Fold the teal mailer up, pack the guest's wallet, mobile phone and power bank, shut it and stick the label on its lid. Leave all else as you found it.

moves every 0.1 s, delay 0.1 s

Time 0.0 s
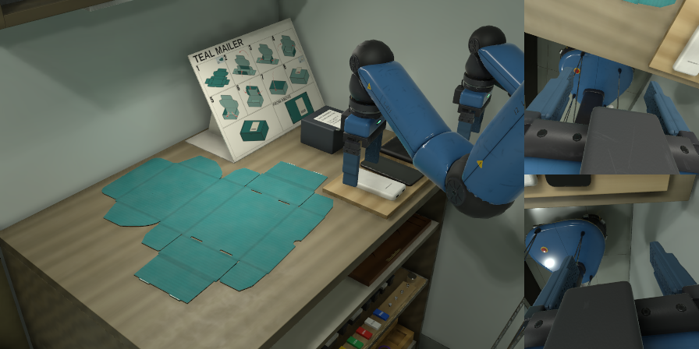C532 R618662547500600500554500584094e651621476 L547652495500600500554500584094e577613423

hold
B502504498
B507514494
B514526489
B520537484
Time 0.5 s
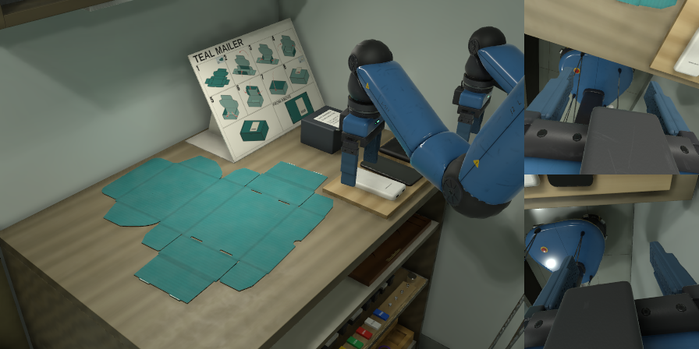C532 R617663546499600500555501584094e649621474 L545652494499600499555501584094e574613422

B524546480
B526551478
B527552477
B526548478
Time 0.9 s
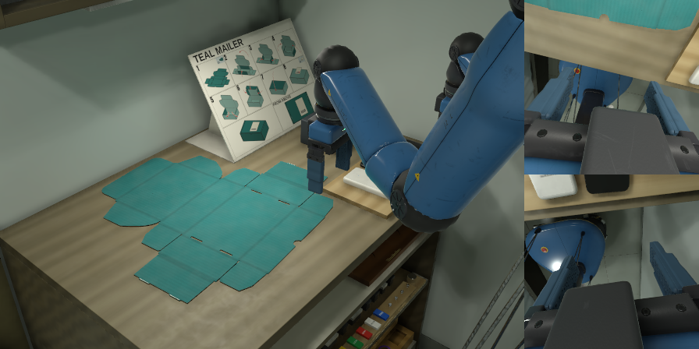C532 R603662535500600500560500580094e633621463 L528652488500600500560500580094e556613415

B522541481
B517531485
B511520491
hold
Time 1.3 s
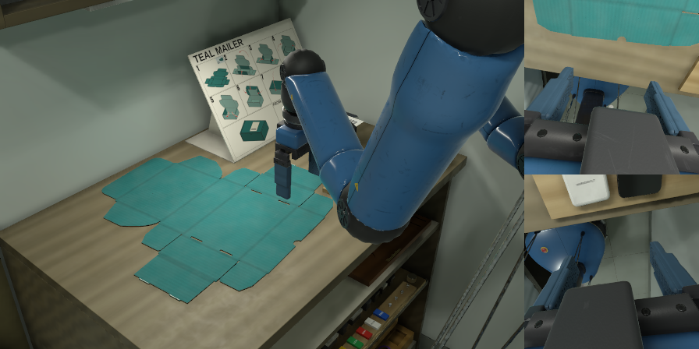C532 R592662527500600500564499577094e617621453 L515652484500600500564500577094e537613410

hold
hold
hold
hold
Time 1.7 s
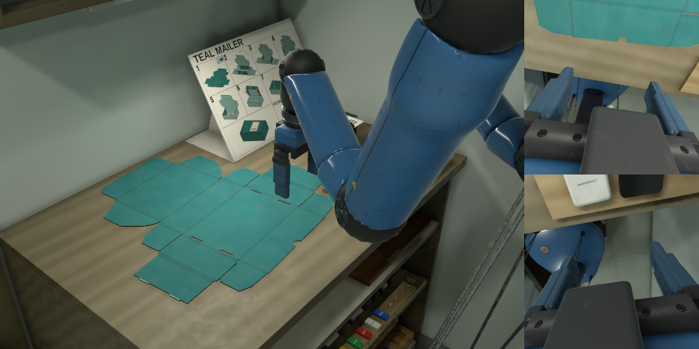C532 R593663527500600500564500577094e615621452 L516652485500600500564500577094e535613410

hold
R480500500500500501460 L488503501501500500460
R462500502501499502460 L480504504502499501460
R453501503501498502460 L476506505502498502460
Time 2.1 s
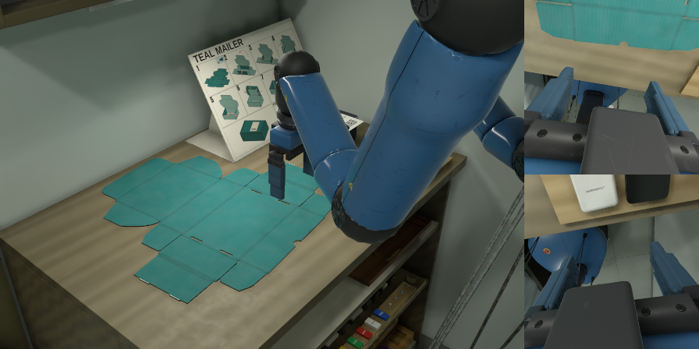C532 R586662527499600501564500577094e615621453 L512653485500600501564500577094e534613410

R449501503501499502460 L473508506502498502500
R446501503501499503460 L471511506502499502460
R446501502501498503460 L470512505503499502460
R446503502501498503460 L471513505503498502460
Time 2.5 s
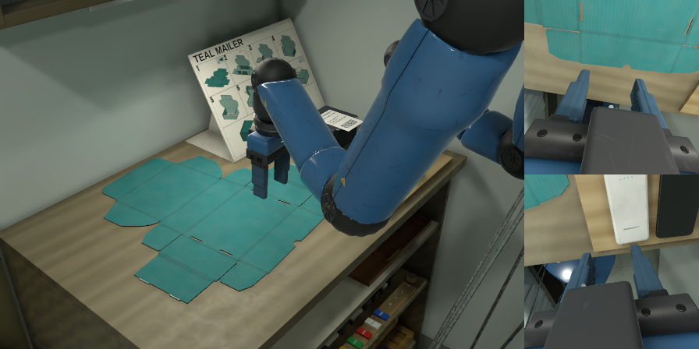C532 R564663529496600502562501578041e611621461 L500657488497600504562499578050e530612411

R446505503501499504466 L472515505503498502460
R447507503501499504500 L474516505503499502472
R448509502501499503500 L475517505503499502500
R448512502501499503500 L476519504502498502500
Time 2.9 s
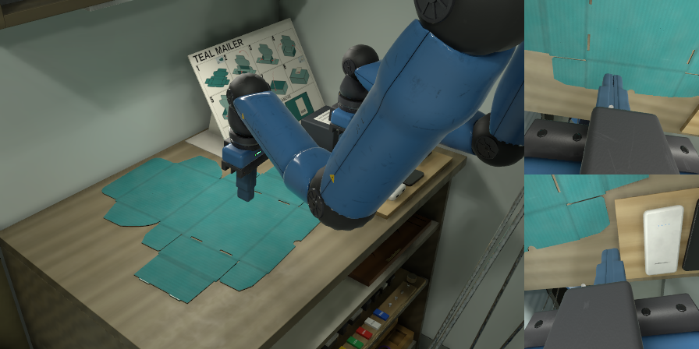C532 R541666530492600503561502579000e601619469 L488664490495600508561497580000e526610413

R449514503501498503500 L477521504502498502500
R450517503501498504500 L478522504503498502500
R450519503501499504500 L479523504503499502500
R451521502501499503500 L481522504503499502500
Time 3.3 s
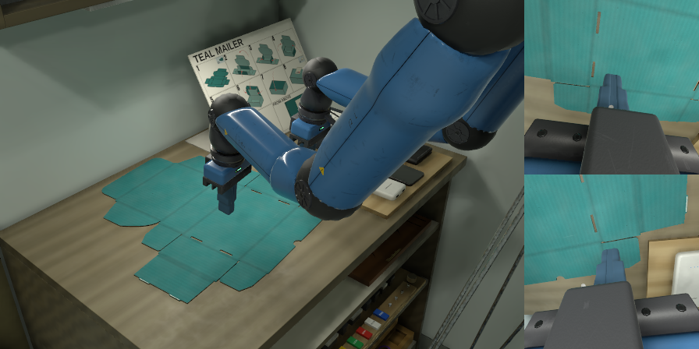C532 R519673531488599504559504581000e589615477 L477674492492599511558496581000e522608415

R454522503501499503500 L484520503
R461520503501499503500 L487517502502499501500
R469515502501499503500 L490513502502499501500
R483508501 L495507501501499501500
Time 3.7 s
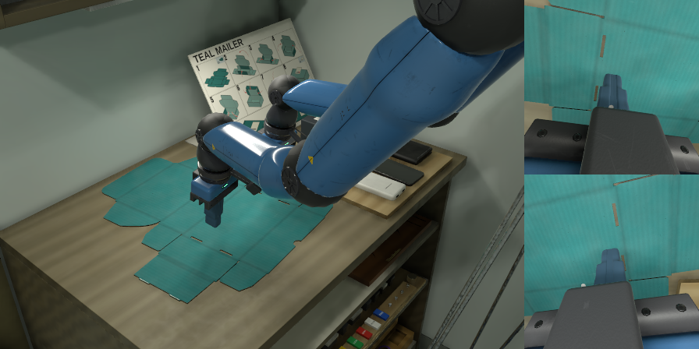C532 R500682532484599505558505582000e574607484 L471682493490599514557494582000e517604419

R495502500
hold
hold
L500500500
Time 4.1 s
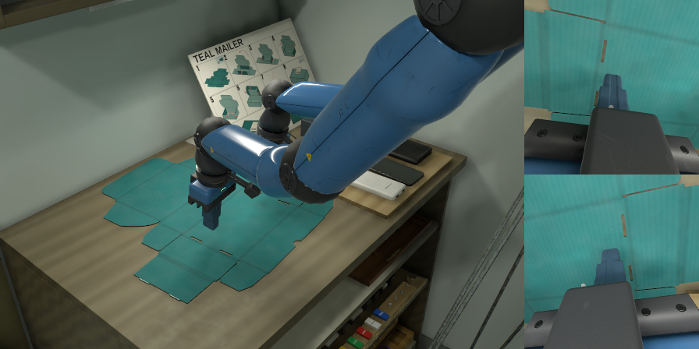C532 R497683532483598506557505582000e571605485 L470683493489598514557494582000e516603419

hold
hold
R500500501
hold
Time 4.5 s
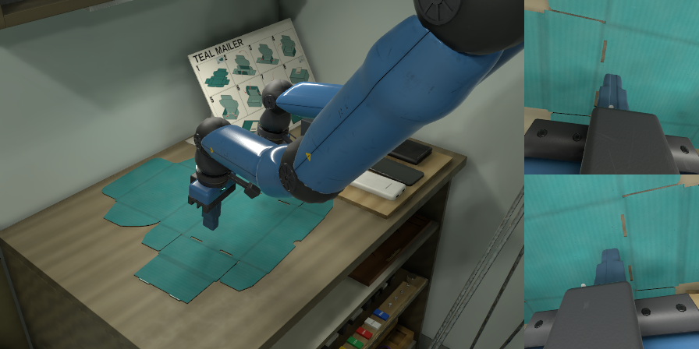C532 R497683532483598506557505582000e571605485 L470684493489598514557494582000e516603420

hold
hold
R501510500 L501510500
R502519500 L502519500
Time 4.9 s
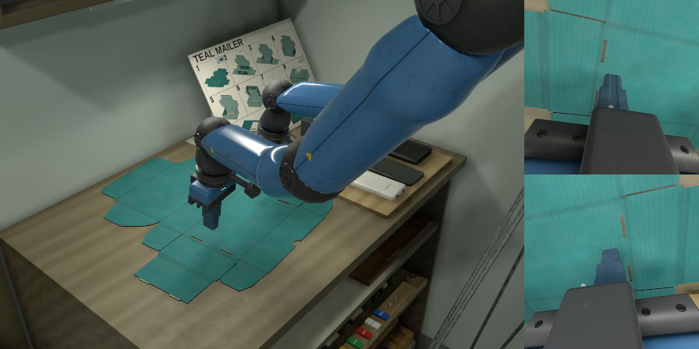C532 R497684533483598506557505582000e571604486 L470684493489598514557494582000e516603420

R502520500 L502519501
R501516500 L501515502
R501511500 L501512501
R501508499 L501508499
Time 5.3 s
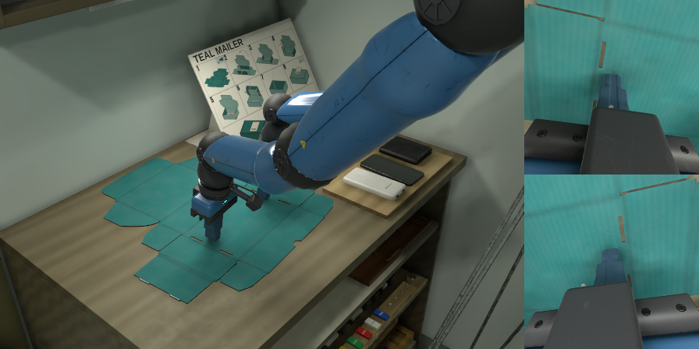C532 R498692533483598505557505582000e568602487 L470692494489598514557494582000e514600423

R496504494 L496504494
R490503488 L491502488
R485503482 L485503482500500500500
R483503478 L482503479
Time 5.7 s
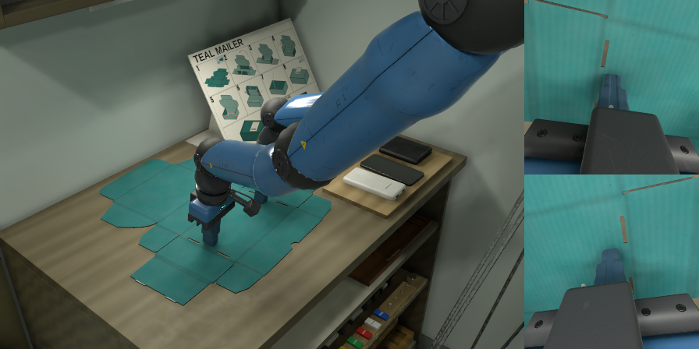C532 R495693530483598506557505582000e566600488 L468693491489598514557494582000e513600423

R484503473 L482503474500501500500
R487503469500501500500 L486503471
R494503466500502500500 L491503468499502500500
R501503465499503500500 L496503468499503500500
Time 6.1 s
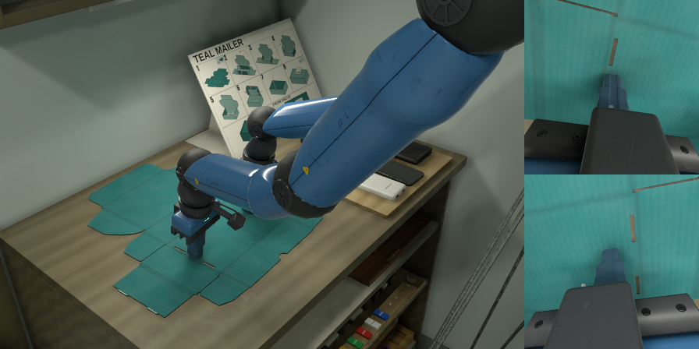C532 R489693518483598507558504581000e563600483 L462693480489598515558494581000e513605414

R508503467499503500500 L503503470499503500500
R513503471499504500500 L508503475500503500500
R518503476500504500500 L513503479500504500500
R520503481499503500500 L515503483499504500500
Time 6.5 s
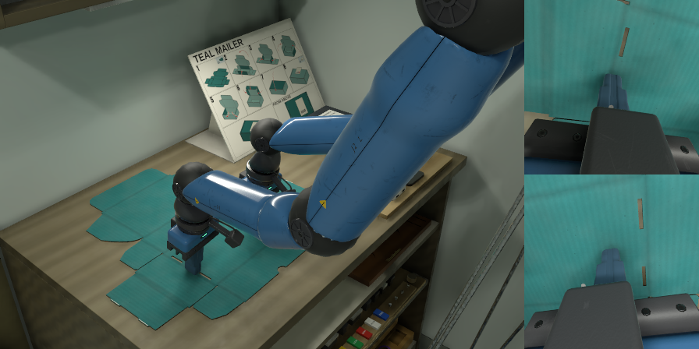C532 R492693505483598508562504578000e571608473 L463693468490598516562494578000e519612403

R519503485499503500500 L514503488499503500500
R515503489 L512503491
R510503493499501499500 L508503494499501499500
R504501497 L504501497
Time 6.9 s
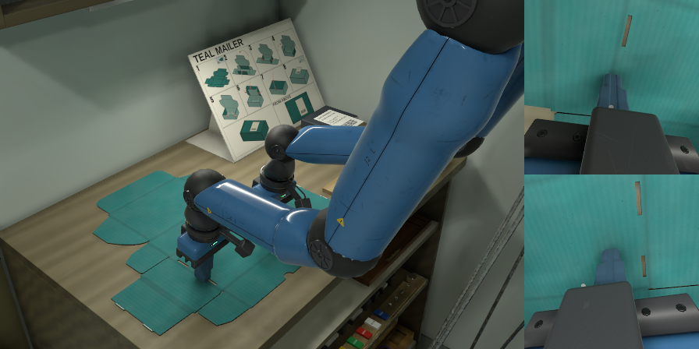C532 R499693500483598508565505576000e580614468 L468693464490598516565495576000e525616396

R501491500501500499500 L500491499500500501500
R500479505502500500500 L495479500500500502500
R500476519504500501500 L482476498500500504500
R500482533505500500500 L468481495499500505500
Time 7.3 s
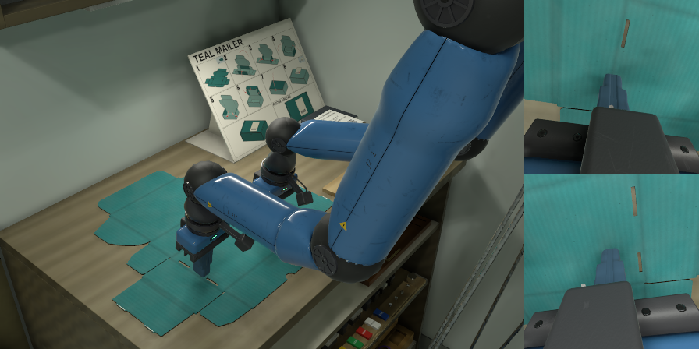C532 R499687501483598510565503576000e582615467 L466687463488598515565496576000e526617395

R499490543505500500500 L458490495499500504500
R498497547504500500500 L453497495500500504500
R498500547504500500500 L453501494500500505500
R498499545505500500500 L455500494499500505500
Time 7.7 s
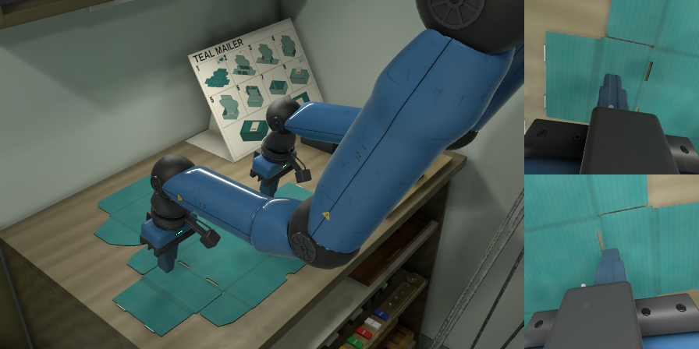C532 R499684523483597517565498576000e578612475 L445684460480597515565502576000e516613399

R500499538504500500500 L462499494500500504500
R501499530503500501500 L471498495500500503500
R501499517 L484499497
hold
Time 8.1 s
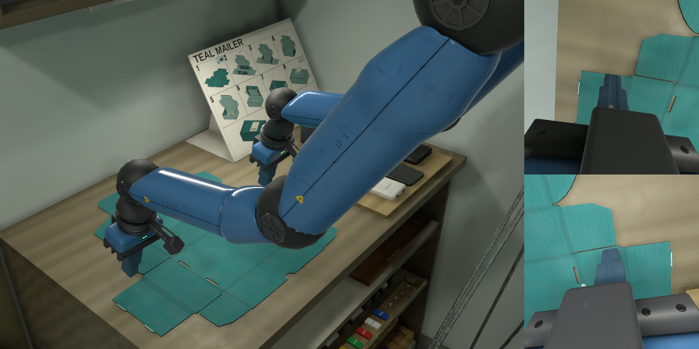C532 R499684536483596521565495576000e575609481 L432684458477596514565505576000e508609402

hold
hold
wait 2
R500500499 L501500501
hold
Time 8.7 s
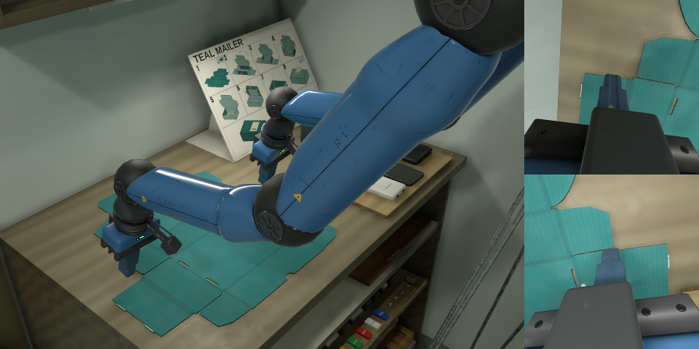C532 R499684536483596522565495576000e574608481 L432684458476596514565505576000e507608402

hold
hold
R500502499 L500502500
R500508499e500509499 L500508500e501509499
R500515500e500517499 L500515500e501518499
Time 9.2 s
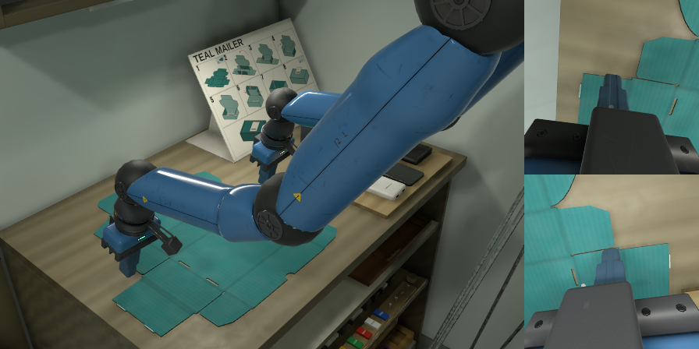C532 R499685535483596522565495576000e574608481 L432685459476596514565505576000e507608402

R501517500e501519500 L501517500e501520499
R500512501e500513500 L500512500e501514499
hold
hold
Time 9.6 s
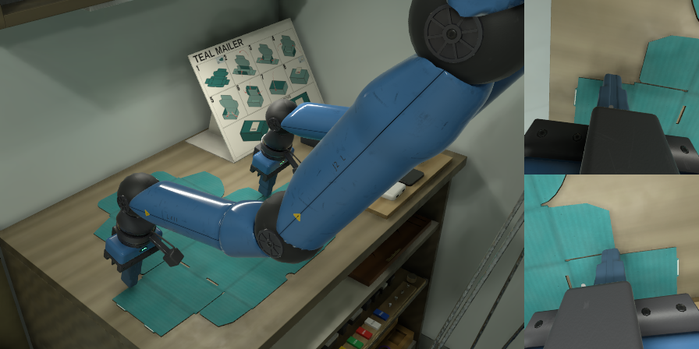C532 R499691536483596522565495576000e575615481 L432691459476596514565505576000e508615402

hold
hold
hold
R497500511 L496500512
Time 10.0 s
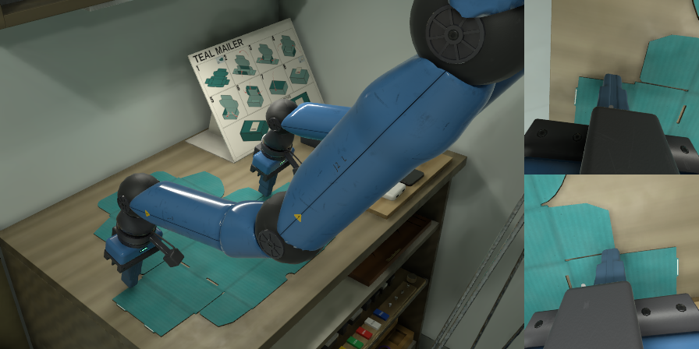C532 R499691536483596522565495576000e574615481 L433691458476596514565505576000e508615402

R494500522500501500500 L493500523
R492502523 L493501524
R494506517 L495505519
R497507508 L498507511
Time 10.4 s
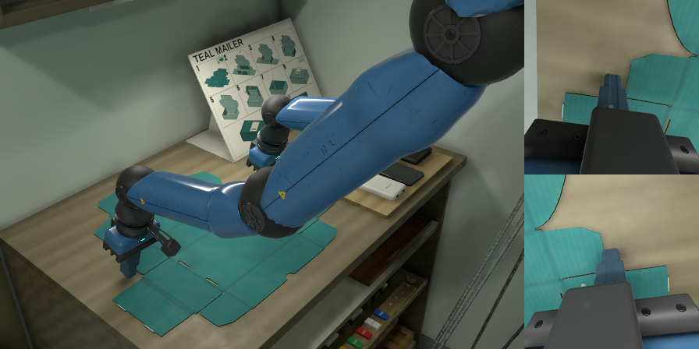C532 R496692544483596522566495575000e569610486 L430692467476596514565505576000e502610409

R499506501 L500507503
R500503499
R500503499 L501503499
R500503499 L501503499500500500500
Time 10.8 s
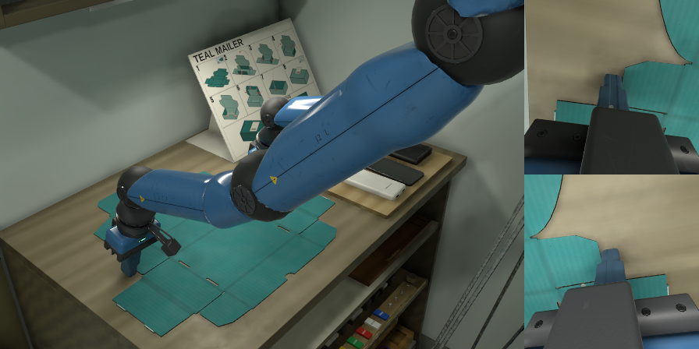C532 R496693545482596522565495575000e566607489 L430693469476596515565505576000e499605413

hold
hold
R498503497 L502502502
R496502495 L504502504
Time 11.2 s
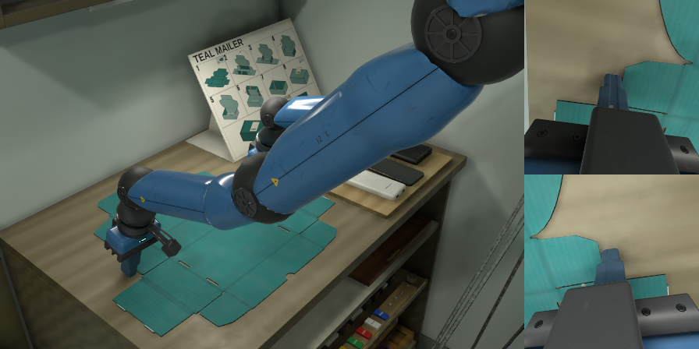C532 R496693545483596522566494575000e566607489 L430693469476596514565505576000e500606412

R494502493 L506502506
R494501493 L505501507
R495495494 L505495506
R495488494 L505488507
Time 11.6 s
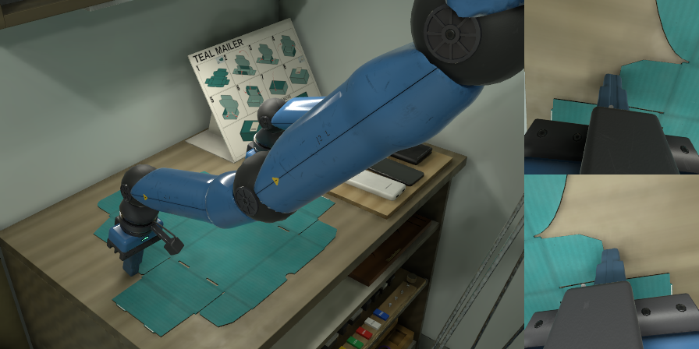C532 R495693543484596523565493575000e566607489 L431693469475596513565506576000e500606413

R493481492498500502500 L507481508
R491478489497500503500 L510478510503500498500
R489478486496500504500 L512479513505500496500
R486482483495500504500 L514482516505501495500
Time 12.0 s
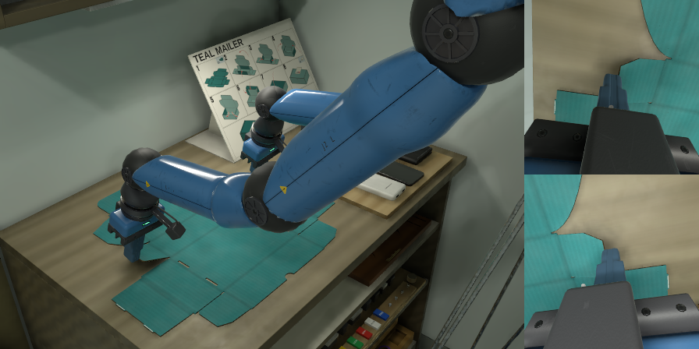C532 R493685542482596522566495575000e568609486 L432684472475596514565505576000e503609411

R484486481495500504500 L517486519505501495500
R481491478495499504500 L519491521505500496500
R479496477496499503500 L520496523504500496500
R478497476496500504500 L520497525504500496500
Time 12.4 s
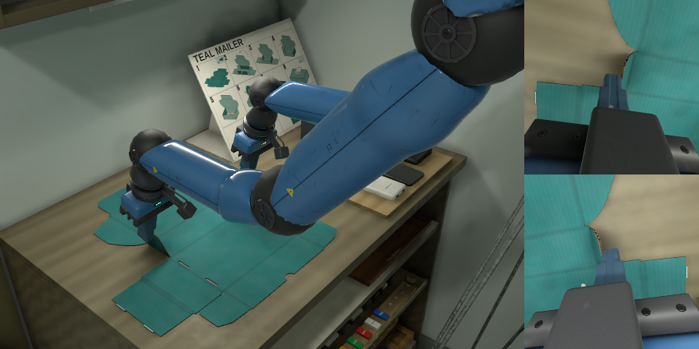C532 R485678532477596515565503576000e567610483 L440678481482596521565496576000e507610412

R479504475495500504500 L521504525505500496500
R480512476495500504500 L521512524505500496500
R484519480496500504500 L518519519504500497500
R487524485 L513524515503500498500
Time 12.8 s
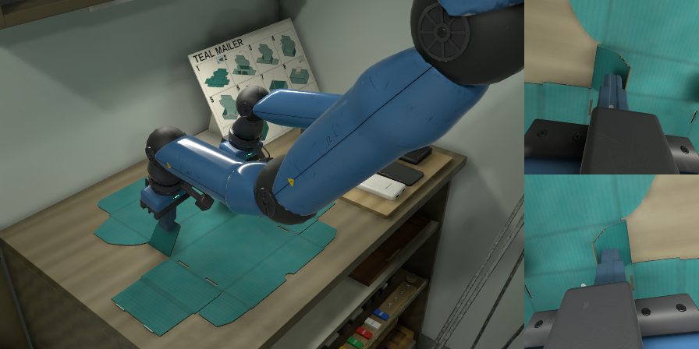C532 R477682523472596510565511575000e563608482 L448682490486595526565488575000e508609415

R492526491499500501500 L508525510
R496523495 L504522506
R499513498 L502514502
R500500500500500500510 L500500500
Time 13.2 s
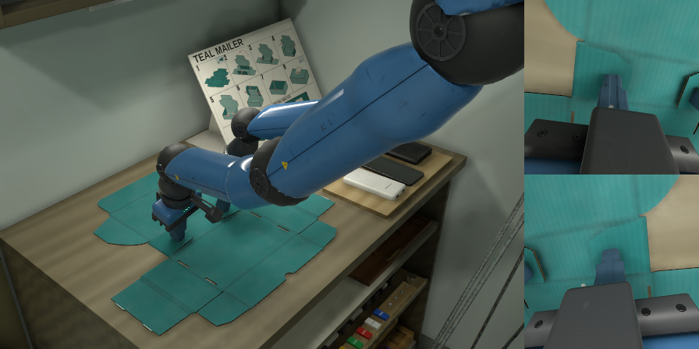C532 R474690520471595508565513575000e557603483 L451691494487595529565486575000e505604421

R500502500500500500505
hold
hold
hold
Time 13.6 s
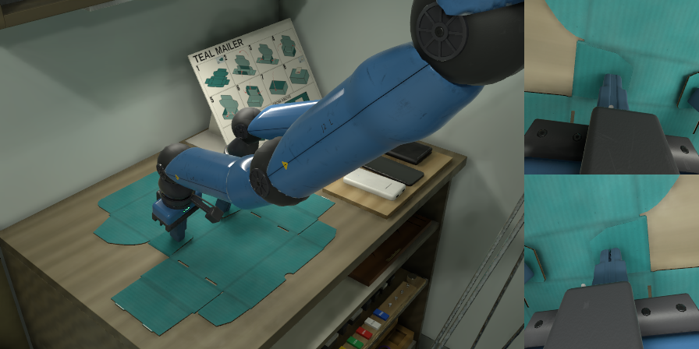C532 R474691520471595508565513575000e557603483 L451691494488595528565486575000e506605420

R501498502 L499497498
R507487509 L493486490
R515475517499500500500 L485475481
R523475525 L478475473
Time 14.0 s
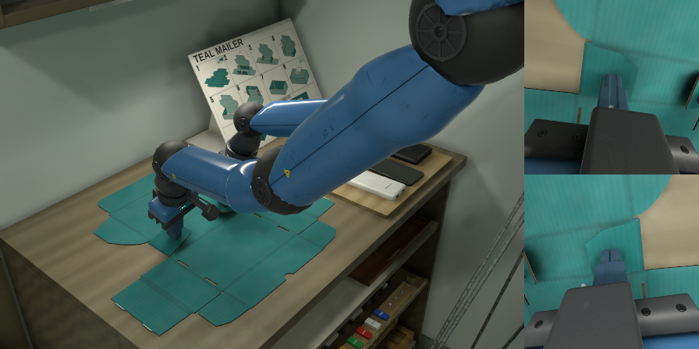C532 R476687522471595508565514575000e560605483 L449687491488595528565486575000e507607418

R530482529 L476482466499500500500
R541491516501500497500 L490491457497500500500
R550498499502500495500 L508498451495501501500
R554502487502500495500 L521502449494501502500
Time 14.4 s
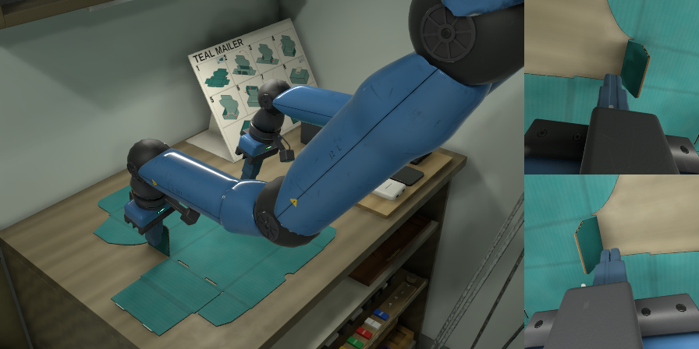C532 R491681531473596508565512575000e571613483 L443681475488596526565488575000e508613408

R554503481503500494500 L527503450494500502500
R552504479503500494500 L529504452494500501500
R551506478502500494500 L530505453494500501500
R551507478502500494500 L530506453494500501500
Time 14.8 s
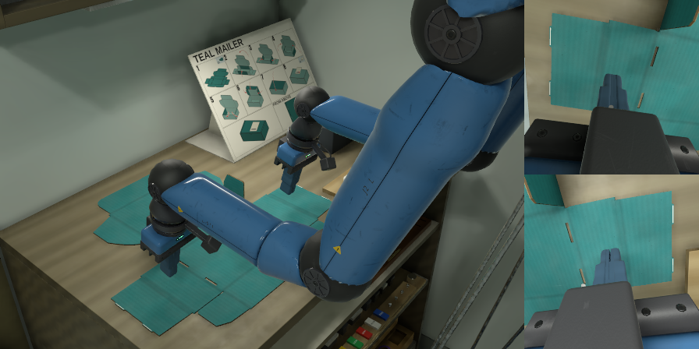C532 R514682522480597512566504575000e590623472 L454682453485597518565496576000e522623393

R549508478502500494500 L529508455493500501500
R541514480502500494500 L526515462494500501500
R531520483501500495500 L521520472495500501500
R517514491501500497500 L512514485
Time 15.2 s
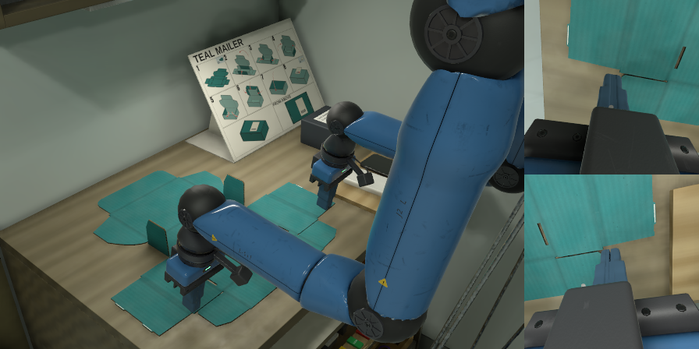C532 R534687513489598515566496575000e605628461 L466687435484598509565504576000e536628380

R505505498
L500501500
hold
hold
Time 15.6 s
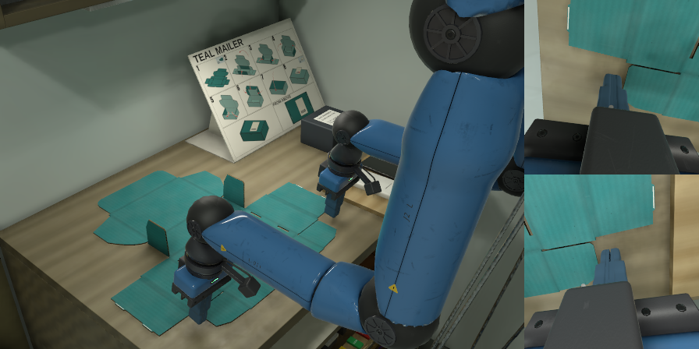C532 R536689512490598515565495575000e609628459 L468690433483598508565505576000e539628377

hold
L500499499
L499499499
hold
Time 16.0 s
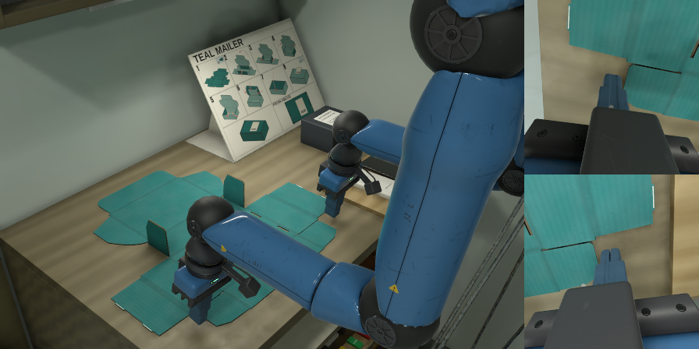C532 R536689512490598515565495575000e609628459 L468689433483598508565505576000e539628377

hold
hold
hold
R498505496 L501505503
R496510494 L502511506500501500500
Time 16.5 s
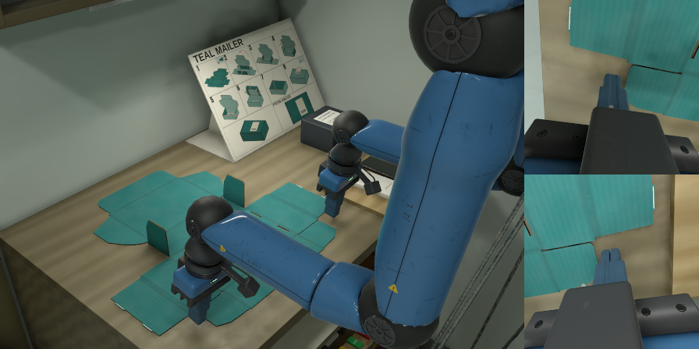C532 R536689512490598515565495575000e609628459 L468689433483598508565505576000e539628377

R497511495 L501511505
R498509498 L501508503
R498505497 L503505503
R497501495 L504501504
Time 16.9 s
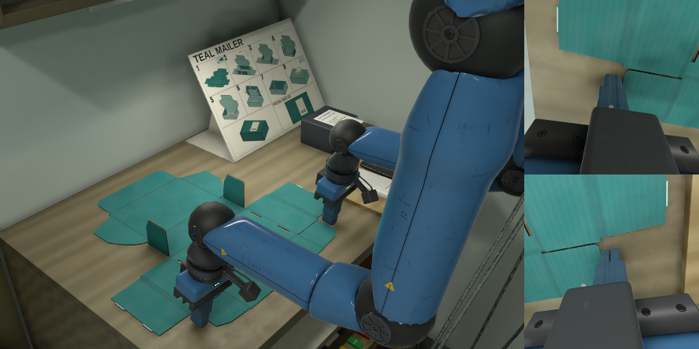C532 R535694510490598516565494575000e608628459 L469694435483598508566505575000e539628378

R495502494 L505501506
R495500494 L504500506
R494495494 L505495506
R494488494498500501500 L505487506
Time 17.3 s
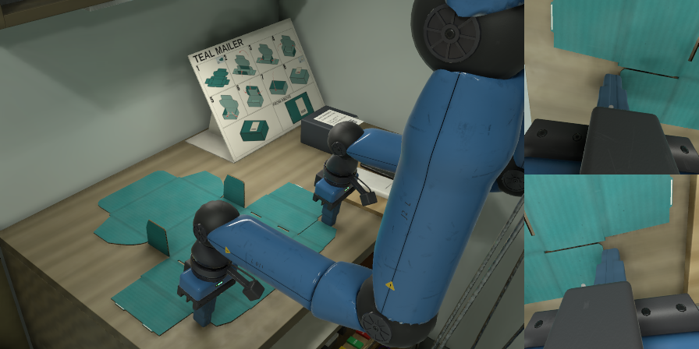C532 R534694509491598517566493575000e608628459 L470694436482598506566507575000e539628378

R492481492497500502500 L507481508502500498500
R491478490496500503500 L509479510503500497500
R488479487495500504500 L511480513504500496500
R486481484495500504500 L514482516505500495500
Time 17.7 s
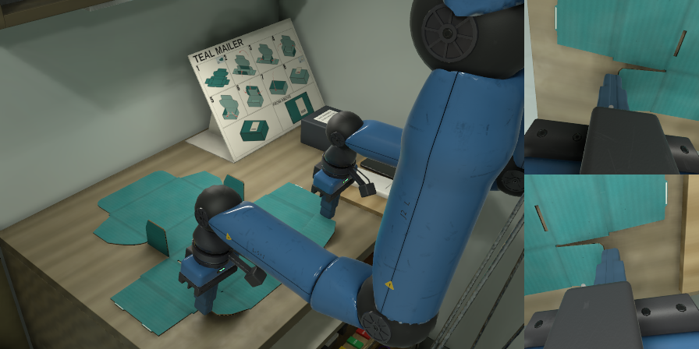C532 R533686508491598516566494575000e608628459 L471686437483598507566506575000e539628378

R483485481495500504500 L516486519506500495500
R481490479495500504500 L518491521505500495500
R479494478495500504500 L520494523504500496500
R478497476495500504500 L521496525505500497500
